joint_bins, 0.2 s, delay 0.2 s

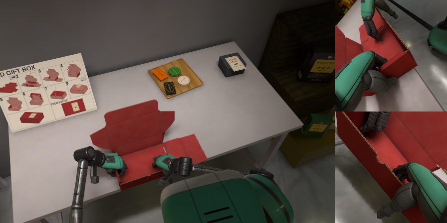R joints 28 38 -37 131 17 -88 46, 444 -110 16, 0 2 -100, 100 10 0, 91, tips 15 -7 124, 21 101 125, 3 97 124, -13 101 122, -28 99 105. L joints 71 22 -55 69 87 -88 -71, 553 61 27, 2 7 -100, 30 95 7, 3, tips 15 -43 123, 21 -61 125, 4 -61 122, -12 -61 120, -27 -61 109. Torso joints 189. Base. Camera -18 216 1174, 50 -37 -78, -59 -81 1

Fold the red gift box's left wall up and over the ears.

128 134 131 129 139 136 117 254 128 128 128 128 128 128 128 128 128 128 128 128 128 128 128 127 130 129 132 127 130 133 0 128 128 128 128 128 128 128 128 128 128 128 128 128 128 128 128 128 128 128
